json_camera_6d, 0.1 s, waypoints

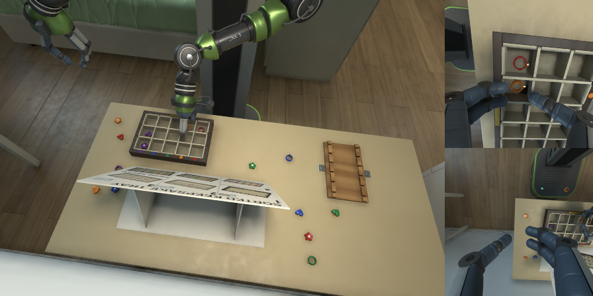R -394 -236 656, -3 48 88, 100 0 4, 22, tips 0 -20 146, 12 19 146, -12 19 146. L -115 -76 830, -4 51 86, -14 85 -51, 30, tips 0 24 129, 12 -24 131, -12 -23 131. Base. Camera 730, 3 -48 -88
{"right": {"position": [-0.394, -0.236, 0.656], "rotation": [-0.019, -0.878, 0.478, 0.999, -0.002, 0.037], "gripper": 0.022, "thumb": [0.000, -0.020, 0.146], "index": [0.012, 0.019, 0.146], "middle": [-0.012, 0.019, 0.146]}, "left": {"position": [-0.115, -0.076, 0.830], "rotation": [0.989, 0.142, -0.038, -0.141, 0.847, -0.512], "gripper": 0.030, "thumb": [0.000, 0.024, 0.129], "index": [0.012, -0.024, 0.131], "middle": [-0.012, -0.023, 0.131]}, "base": [0.000, 0.000, 0.000]}

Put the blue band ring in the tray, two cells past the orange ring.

{"right": {"position": [-0.394, -0.237, 0.656], "rotation": [-0.006, -0.878, 0.478, 0.999, 0.010, 0.030], "gripper": 0.022, "thumb": [0.000, -0.020, 0.146], "index": [0.012, 0.019, 0.146], "middle": [-0.012, 0.019, 0.146]}, "left": {"position": [-0.113, -0.076, 0.828], "rotation": [0.991, 0.129, -0.031, -0.127, 0.848, -0.515], "gripper": 0.036, "thumb": [0.000, 0.027, 0.130], "index": [0.012, -0.027, 0.131], "middle": [-0.012, -0.026, 0.131]}, "base": [0.000, 0.000, 0.000]}
